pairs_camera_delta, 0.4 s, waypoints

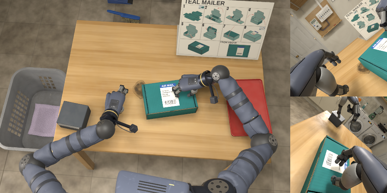R 172 -9 1368, -9 38 92, -99 -9 -6, 34, tips 15 22 124, 23 71 125, 6 71 125, -10 40 66, -22 39 59. L -96 16 1315, 9 -2 100, -18 98 4, 64, tips 15 -7 124, 24 -86 125, 6 -86 125, -10 -40 66, -21 -39 60. Base. Camera 2124, -1 -39 -92

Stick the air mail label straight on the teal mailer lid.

R: position x=+87 y=-44 z=-17 rotation rx=+1.1 ry=+1.1 rz=+18.4 grip=+1 thumb thumb_x=+0 thumb_y=+0 thumb_z=+0 index index_x=+0 index_y=+0 index_z=+0 middle middle_x=+0 middle_y=+0 middle_z=+1 ring ring_x=-1 ring_y=+0 ring_z=+0 little little_x=+0 little_y=-1 little_z=+0 | L: position x=+0 y=+0 z=+1 grip=-1 thumb thumb_x=+0 thumb_y=+0 thumb_z=+0 index index_x=+0 index_y=+0 index_z=+1 middle middle_x=+0 middle_y=+0 middle_z=+0 ring ring_x=+0 ring_y=+0 ring_z=+0 little little_x=+0 little_y=+0 little_z=+0 | base forward=+0 left=+0 turn_left=+0.0
